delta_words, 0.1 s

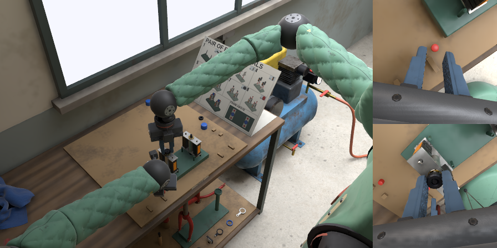R -78 907 882, 1 100 -1, 97 0 26, 20. L -95 988 776, 2 89 46, 100 0 -3, 24. Camera 1050, -1 66 75, 100 1 0

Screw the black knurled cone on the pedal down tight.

R right 0 cw 28 close 20 L right 0 tipaway 0
